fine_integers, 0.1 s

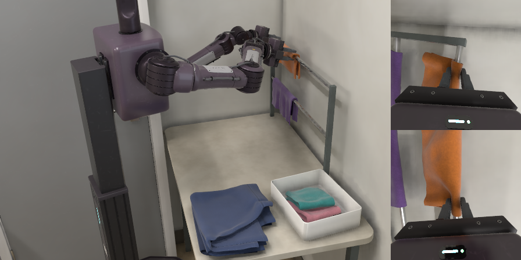R 764 73 423, 95 0 -30, 30 0 95, 22. L 818 266 422, 95 0 -31, 31 0 95, 22. Base. Camera -343 -1450 1081, 34 81 -47, 91 -42 -7
76434,7294,42271,14352,14310,10442,2242,81796,26558,42216,14380,14360,10391,2245,0,0,0

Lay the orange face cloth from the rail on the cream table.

75796,7346,42327,14333,14347,10415,2060,81215,26492,42583,14317,14368,10376,2007,-2,2,0
